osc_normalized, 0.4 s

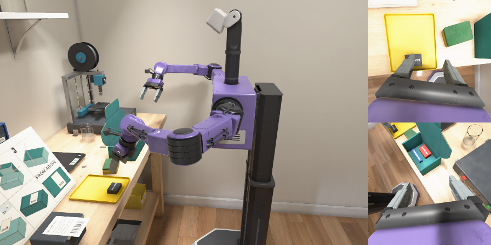R 506 -295 225, 28 60 -74, 91 -42 0, 94. L 511 240 96, 41 -12 -90, -26 -97 1, 72. Base. Camera 121 1158 670, 11 -92 -37, -99 -12 -1

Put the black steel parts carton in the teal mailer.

[0.000, 0.000, 0.000, 0.000, 0.000, 0.000, -1.00, -0.020, 0.172, -0.051, 0.000, -0.003, 0.192, -0.52, 0.000, 0.000, 0.000]
